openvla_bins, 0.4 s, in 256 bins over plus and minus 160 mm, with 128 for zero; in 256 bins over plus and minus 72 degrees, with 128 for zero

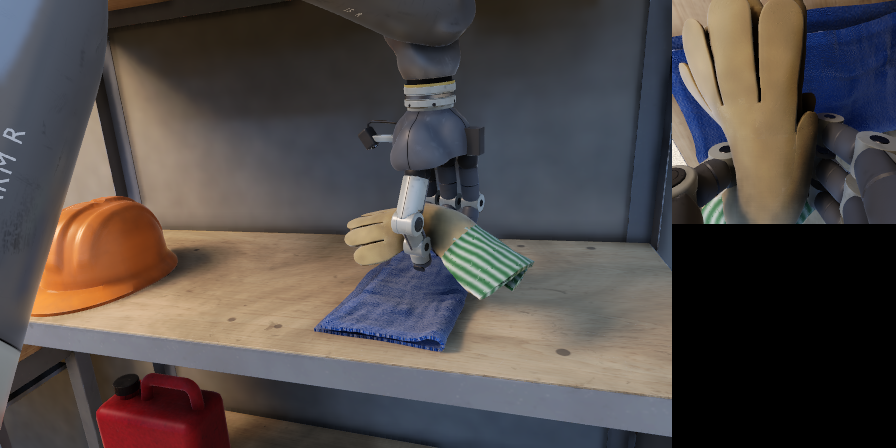R 130 24 624, 10 94 33, 63 -32 71, 25, tips 0 -36 176, 30 13 178, 0 12 178, -30 14 178. Camera 299, -8 -96 -28

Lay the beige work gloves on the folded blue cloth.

126 125 139 132 168 142 16 128 128 128 128 128 128 128 128 128 128 128 128
